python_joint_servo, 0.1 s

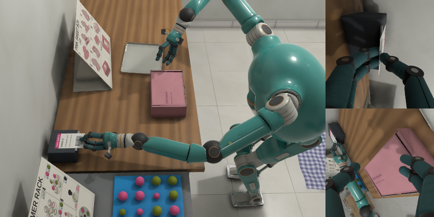R joints 147 86 -103 117 -78 41 13, 571 -126 961, 47 51 -72, -48 -54 -69, 69, tips 0 -44 145, 12 43 146, -12 43 147. L joints 87 45 -29 50 -153 15 27, 900 295 876, 98 -11 -14, 14 -1 99, 0, tips 0 8 146, 12 -7 147, -12 -7 147. Torso joints 318. Base. Camera 628 1215 2094, -3 -67 -74, -100 2 3
right.servo_j([2.562, 1.506, -1.800, 2.035, -1.361, 0.710, 0.223])
right.gripper.move(0.069)
right.move_thumb(0.000, -0.044, 0.145)
right.move_index(0.012, 0.043, 0.146)
right.move_middle(-0.012, 0.043, 0.147)
left.servo_j([1.521, 0.777, -0.512, 0.872, -2.673, 0.261, 0.479])
left.gripper.move(0.000)
left.move_thumb(0.000, 0.008, 0.146)
left.move_index(0.012, -0.007, 0.147)
left.move_middle(-0.012, -0.007, 0.147)
torso.move(0.318)
base.move(0.000, 0.000, 0.000)

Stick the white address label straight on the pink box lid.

right.servo_j([2.563, 1.507, -1.800, 2.037, -1.362, 0.712, 0.225])
right.gripper.move(0.070)
right.move_middle(-0.012, 0.043, 0.146)
left.servo_j([1.511, 0.792, -0.493, 0.924, -2.681, 0.300, 0.485])
left.move_thumb(0.000, 0.003, 0.143)
left.move_index(0.012, -0.005, 0.145)
left.move_middle(-0.012, -0.004, 0.145)
